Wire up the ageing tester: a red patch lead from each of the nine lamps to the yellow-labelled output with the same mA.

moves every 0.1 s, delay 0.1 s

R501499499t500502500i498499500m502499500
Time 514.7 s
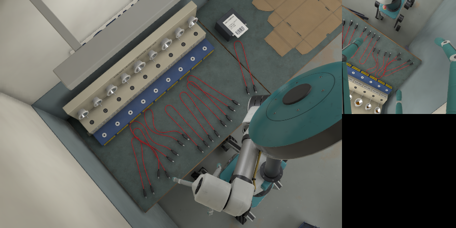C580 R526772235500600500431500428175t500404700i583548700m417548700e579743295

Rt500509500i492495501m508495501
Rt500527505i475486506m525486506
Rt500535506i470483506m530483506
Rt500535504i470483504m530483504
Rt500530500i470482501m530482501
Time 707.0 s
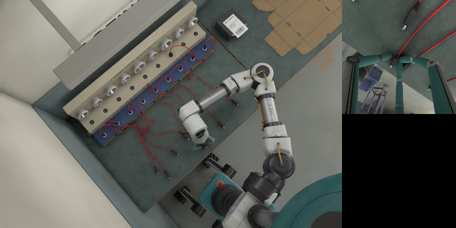C580 R540878281525595482560500580014t500473700i506504699m495505699e595810344

R496503499488499483500i498499501
R497503499489500485500i499498502
R498503498491500488500i500498502
Ri503498502
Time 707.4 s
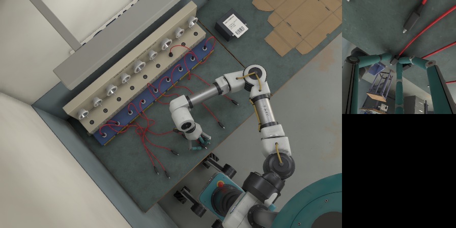C580 R540878281540587470560500580014t500473700i503503700m493505699e589813343

Ri505499502
Ri508500501
Ri510501501
Ri512502501
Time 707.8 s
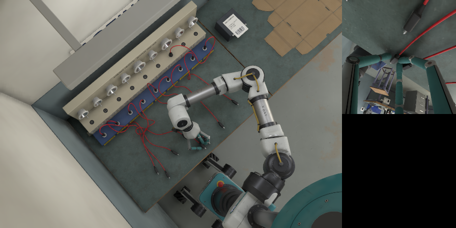C580 R540878280543585468560500580014t500473700i504502699m493505699e588814343

Ri513502502
Rt500501500i507502502m499499500
Rt500505500i499500502m502497501
hold
Rt500505500i499499501m504497500
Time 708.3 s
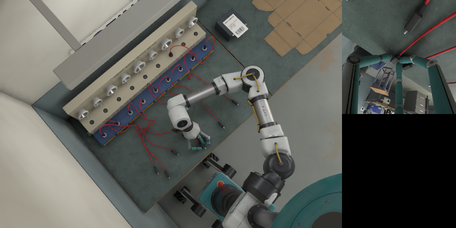C580 R540878280543585468560500580011t500477700i504503699m493504700e588814343

Rt500505500i498498501m505498499
Rt500506500
Rt500502499i501500500m503499498
R501495499502500501500t500519493i479487489m525486487
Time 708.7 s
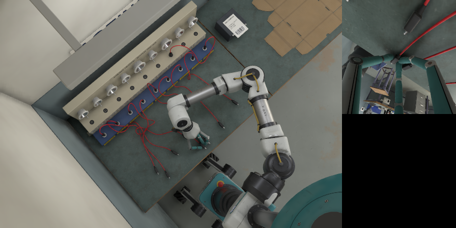C580 R540878280542585468560500580009t500479700i503503699m494503701e588814343

R500484499504500505500t500536484i460476473m544475471
R488472502507498509500t500545477i448470459m555469457
R470464507509496514500t500537484i456474469m547474467
R452461513512494517500t500529489i463477476m540477474
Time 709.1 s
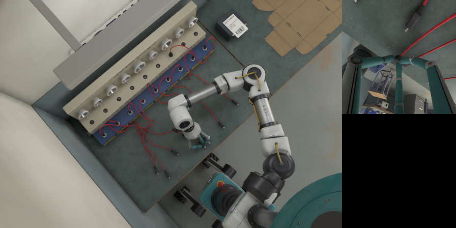C580 R536872282536590474558500581004t500484697i502503698m496503699e588809343

R439459517513493519500e473466497
R432458519513492521500e472465495
R430458520513492522500t500529488
R429459521513491523500
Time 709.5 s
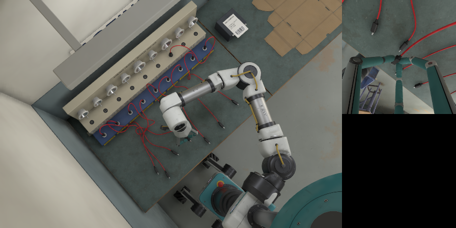C580 R514860290516598490551500586004t500483697i502503698m496503699e578798342

R429460522513491524500
R428464522512491525500t500532487i460475473m543475471
R426469523512491526500t500536484i456473468m547472466
R425476524511491527500t500540481i452470463m552470461
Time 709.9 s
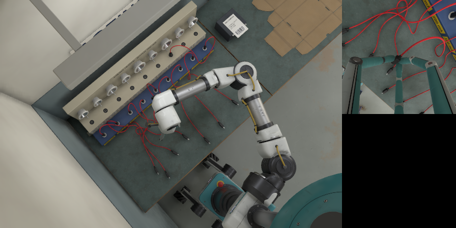C580 R489848299490599505542500591004t500483697i502503698m496502699e571791340

R424482525511491527500t500542480i450469460m554469458
R423487526510490528500e497503499
R423491527510490528500
R422493527509490529500
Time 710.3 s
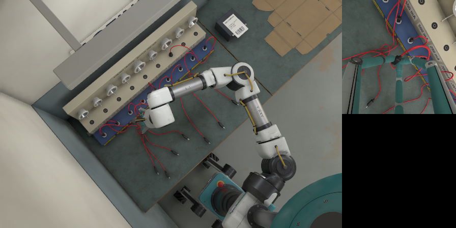C580 R461843309460591513532500595003t500484697i502503698m496503699e569790339

R422495527508491530500
R426501525508492530500
R432510521507495531500
R444516515506497528500
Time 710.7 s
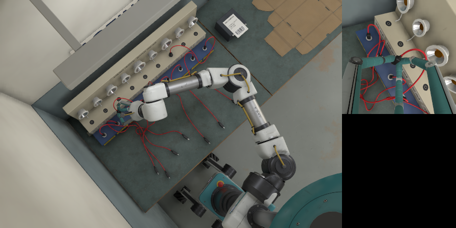C580 R435841318432572517524500597003t500484697i502503698m496503699e567798338

R457517509505498524500
R472513504504499517500
R486508500
Rt500538482i454471465m550471462
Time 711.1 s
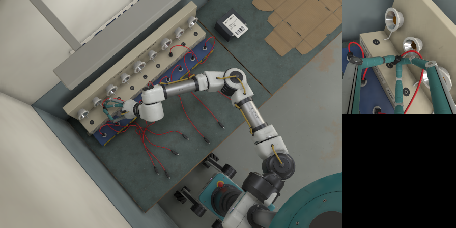C580 R422845322418555519522500598003t500484697i502503698m496503699e566807337

R499501498500500502500t500531487i461476474m543475472
R500499498t500529488i463477476m540476474
hold
hold
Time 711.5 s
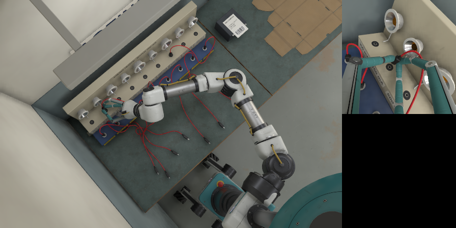C580 R422845321417553519522500598004t500484697i502503698m496503700e566808337

R500501498502500499500
R500502498504500499500
R500503497505500499500
R500502496505500499500
R500502497506500498500
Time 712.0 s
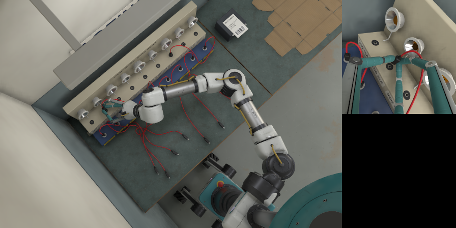C580 R422846321418553521522496597004t500484697i502503698m496503700e565807337

R500502497506500498500
R500503497506500498500
R500503497505500499500
R500504497504500499500
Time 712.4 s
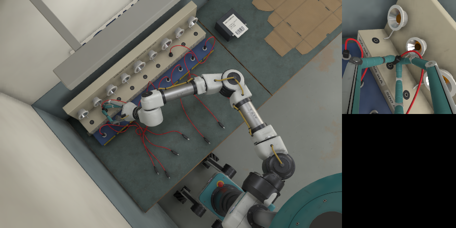C580 R422847321419553524522490597004t500484697i502503698m496503700e564807336

R500505498
R501505498
R501506498
R501506498
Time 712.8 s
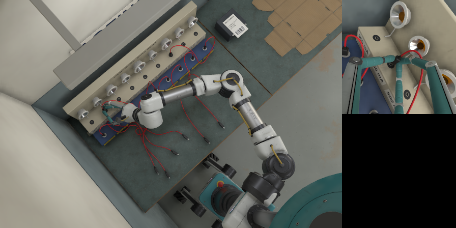C580 R422849321419553525522487597004t500484697i502503698m496503700e563807336

R500507499
R500508499
R500509500t500534486i458474471m545473469
Rt500538482i454471465m550471463
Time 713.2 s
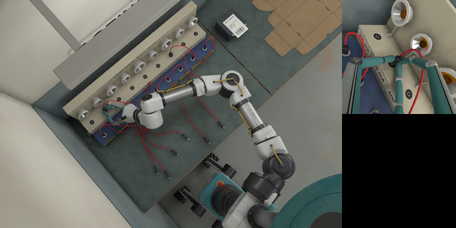C580 R422851321419553525522487597004t500484697i502503698m496503699e564808336

Rt500542480i449469460m553469458
R500507500
Rt500541480
hold
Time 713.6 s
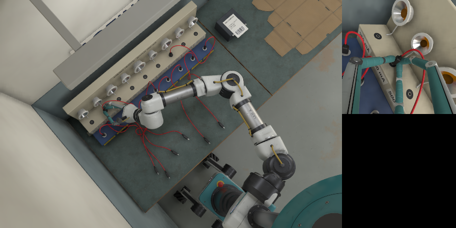C580 R422851321419553525522487597004t500485697i502504698m496503699e564809336

hold
hold
R500507499
R500508500
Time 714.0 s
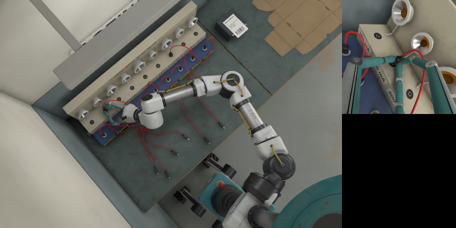C580 R422851321419553525522487597004t500485696i502504698m496503699e564809336

R500510500
R500510500
R501511500
R501513500
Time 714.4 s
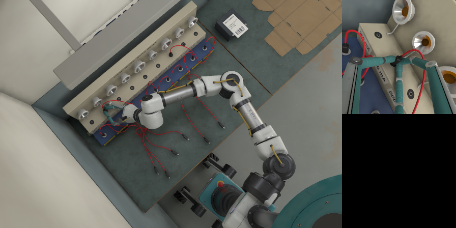C580 R422852321419552525522487597004t500485696i502504698m496503699e564810336

Rm553468458
hold
R500508500
R500503500
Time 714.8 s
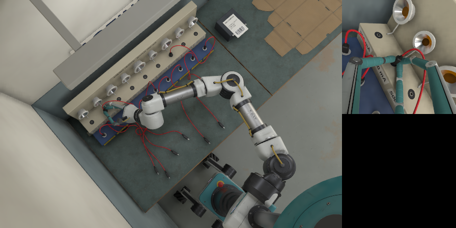C580 R422852321418552525522487597004t500485696i503504698m497504699e564810336

R500500499
R500497499
hold
hold
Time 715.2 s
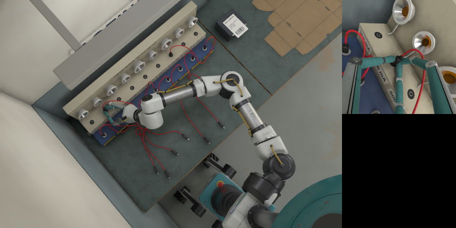C580 R422852321419553525522487597004t500485696i502504698m496503699e563809336

hold
Rt500492500i504499501m498500500
Rt500488500
R500498498t500486500
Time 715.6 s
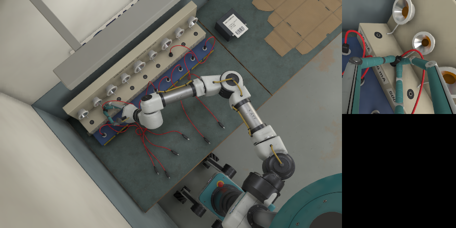C580 R422852321419553526522487597007t500481696i503503699m495503700e564809336

Rt500493501
Rt500503501i501499501
Rt500508500i502498501m502499499
Ri502496501m503498499
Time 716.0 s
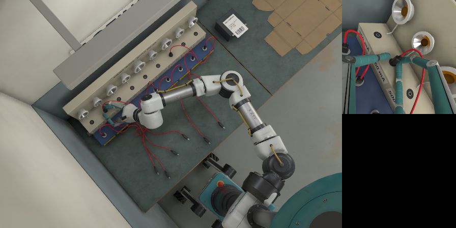C580 R422852321419553525522487597014t500474697i506505700m493504700e563809336

Rt500503500i501495500m504497498
Ri500494499m504496498
Ri499494498m504496498
R500499497i498495497
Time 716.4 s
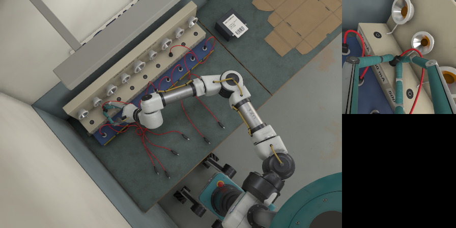C580 R422852321419553525522487597010t500479697i507503700m495503699e563809336

hold
hold
hold
R511490495497500496500
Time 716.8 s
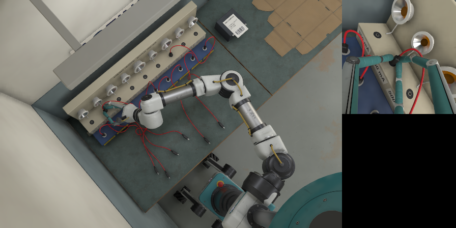C580 R422852321419553526522487597010t500479697i507502699m495502699e563809336

R521480493493501491500
R532468489489502484500
R537463484486503477500i498501500m498502501
R539473475485507472500t500498501e486462494
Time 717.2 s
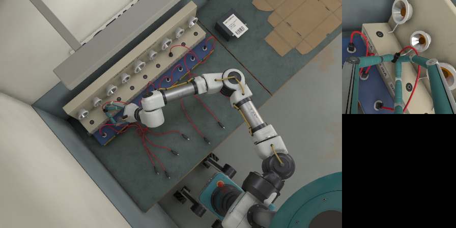C580 R429846319426564522522492597009t500479697i507499698m496500698e565801337

R539487462485511470500t500496502i499503501
R538502451487515470500t500496502
R536513445488518470500
R535520444488520470500
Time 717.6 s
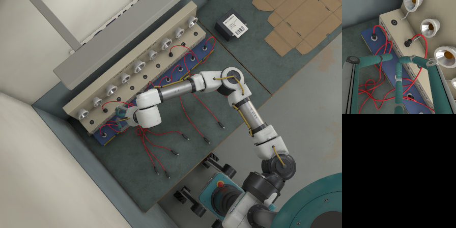C580 R443844306453587516533501594013t500475699i506503700m494503699e555792332

R535523443487520471500t500499500
R535524443486520472500
R535525444484520473500
R535527445483520474500
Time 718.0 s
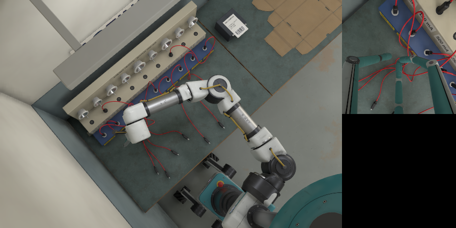C580 R456853287486599508554501584014t500474699i506503700m494503699e543794323

R536527446481520475500
R537528447480520476500
R537529448478520478500
R536530450478520480500
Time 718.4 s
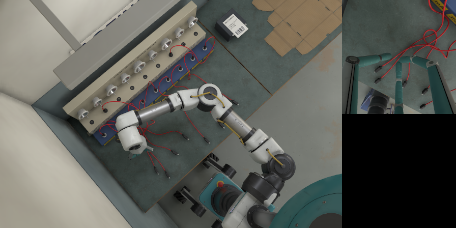C580 R470862268513598486572500569014t500474699i506503700m494503699e538805319

R534530454478518482500
R529526462482515486500
R523521471485511489500
R514512482491507494500
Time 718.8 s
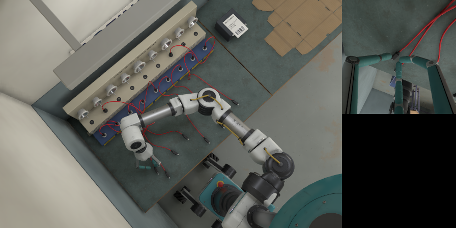C580 R481871252525588460584500554014t500474699i506503700m494503699e542820319

R507506490
hold
hold
hold
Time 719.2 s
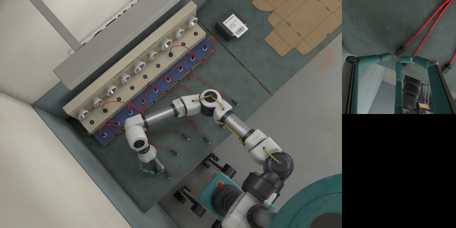C580 R483873248526585454587500550014t500474699i506503700m494503699e544823320

hold
hold
hold
R501500499
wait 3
R498505503
R497511506
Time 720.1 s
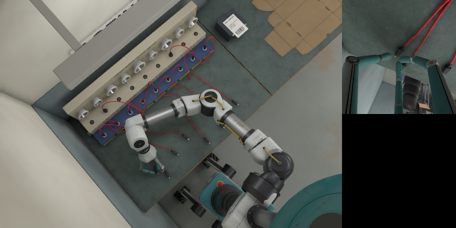C580 R483874248526585454586500550014t500474699i506503700m494503699e544824320

R497515506500500499500
R498514504
R499509501
hold
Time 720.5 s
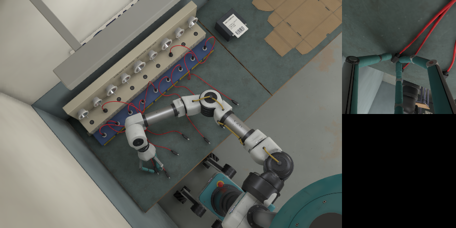C580 R483878250527585454587500550014t500474699i505503699m494503700e544825319

R500502499
Ri502500501m501500500
Ri503500502
Ri505499502
Rt500504500i498498501m505498500
hold
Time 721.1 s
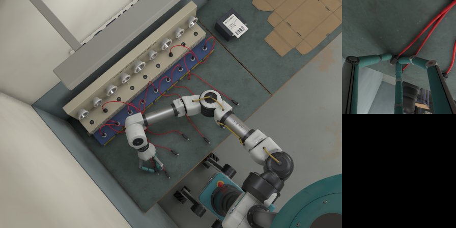C580 R482879251527585454586500550012t500475699i503503699m493503700e544825319

Rt500504500m505498499
Rt500504500
Rt500505500
Rt500507498i491494496m514494494
R501495498502500501500t500524490i470482482m535482480
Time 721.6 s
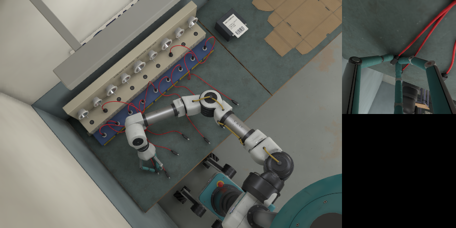C580 R482878251527585454587500550008t500479700i503503700m493502701e544825319

R500484497505500503500t500540481i453472465m552472463
R492471503510497507500t500540481i451471462m553471460
R479461513515491511500t500531487i459475471m545475469
R466455523520486514500t500527489i463476475m543476472
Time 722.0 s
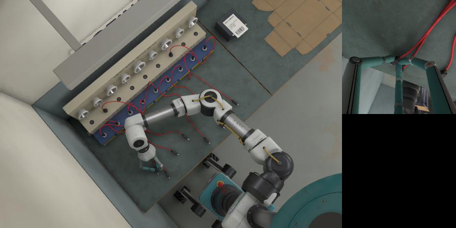C580 R481874252524589460586500552004t500484697i500503698m494502700e542819320

R456452531522483517500
R451450535523481519500
R450450538523480521500
R450453539523480523500
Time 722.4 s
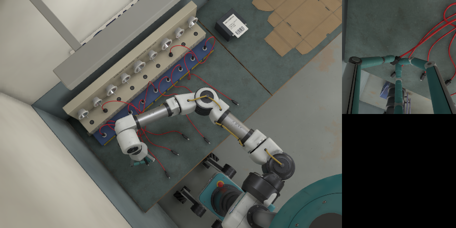C580 R466859264511598486574501567004t500483697i501503698m494502700e535799316

R451459540521480525500
R451467540519480526500
R452475541518480527500
R452482543516480527500
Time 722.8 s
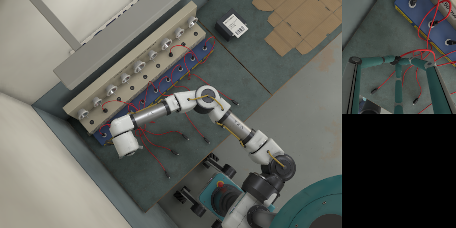C580 R448847280485598510557501582004t500483697i501503698m494502700e536788317

R452487543515479528500t500530488i460475473m545475470
R452490544513479529500t500534485i456472467m550473464
R451493544511480531500t500538482i452470462m554470459
R450498540510483531500t500540481i450468459m556469456
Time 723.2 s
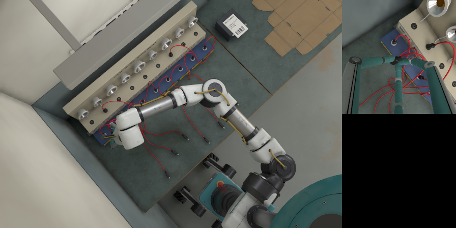C580 R430842295452586518536500593004t500483697i500503698m494502700e545790325

R449507532509488532500
R452514521508493529500i452468460
R460517511506496524500
R472513505504499517500
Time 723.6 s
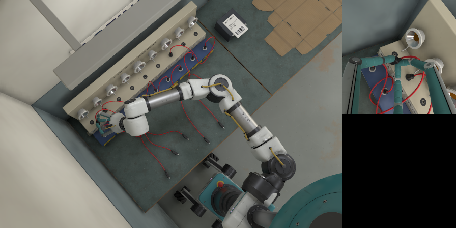C580 R412843306425563518523500597006t500484696i497503697m493501700e549800328

R485508501
R494503499501500505500t500537484i456470465m555472460
R499500498500500502500t500530488i464474474m548476469
Rt500527490i466476477m545477472
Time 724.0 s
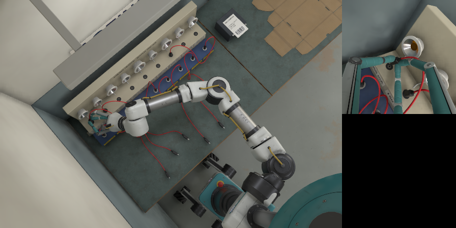C580 R406845308418553519522500597006t500484696i497503697m492501701e549804328

Ri466476476
hold
R500499498502500499500
R500499498503500498500t500528489
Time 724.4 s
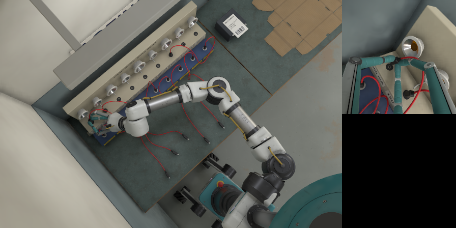C580 R406845307417553519522500597006t500483697i497503697m492501701e549804328

R499499498505500497500
R499499498505500497500
R499500497506500497500
R500500497506500497500
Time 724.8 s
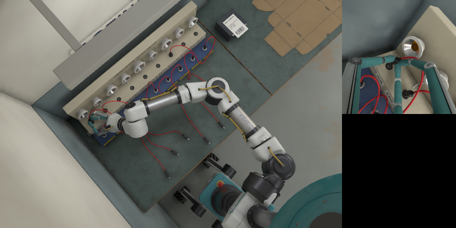C580 R406845308419555522522495597006t500483697i497503697m492501701e547802327

R500500497506500497500
R500500497506500497500
R499499497505500497500
R499499497505500497500
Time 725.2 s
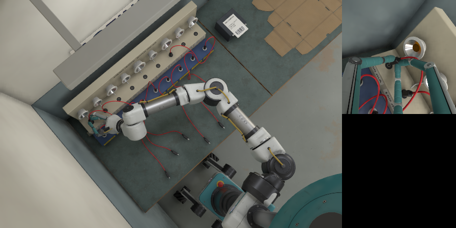C580 R406846307421556525522487597006t500483697i497503697m492501701e545800325

R499499497505500496500
R500500497506500496500
R500500497506500497500
R500500497506500497500
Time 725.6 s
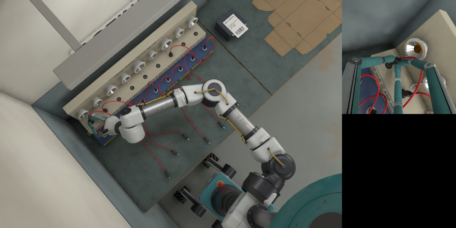C580 R406846307423558528521481596006t500483697i497503697m492501701e543798323

R499500497506500497500
R499499497506500497500
R500500497506500497500
R500500497505500497500
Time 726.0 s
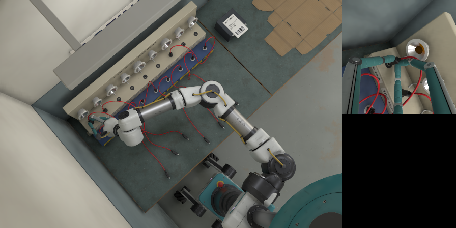C580 R406846307425558532520474594006t500483697i497503697m492501701e540796321

R500502497504500498500
R500503498
R500504499
R500505499
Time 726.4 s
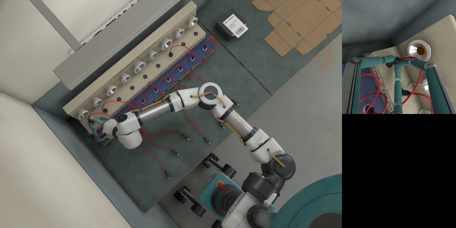C580 R406847306427559534519470593006t500483697i497503697m492501701e539796320

R500506498501500499500
R500507498
R500508498502500499500t500530488i464474474m548476469
R500510498t500534485i459472468m552473463
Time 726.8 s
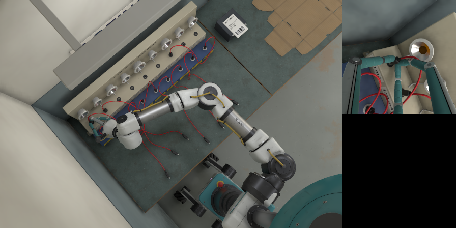C580 R406849307427559535519469593006t500484697i498503697m493501701e539797320

Rt500538482i455469463m556471458
Rt500540481i453468461m558469455
Rt500539482
R500506499
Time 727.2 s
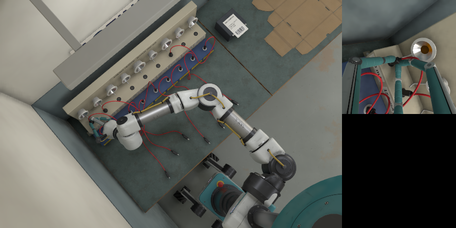C580 R406850306427558536519468593005t500485696i497504697m493502701e539797320

hold
hold
R500507499501500499500
R500508499
R499510499
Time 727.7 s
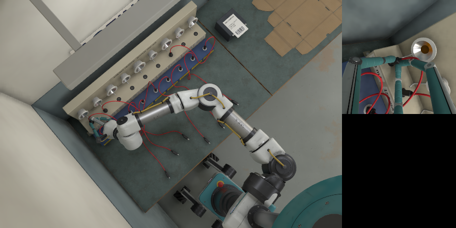C580 R406851306427558536519467592006t500485696i497504697m493502701e538798320

R500509499501500499500
R500511499
R500512499
R500513499
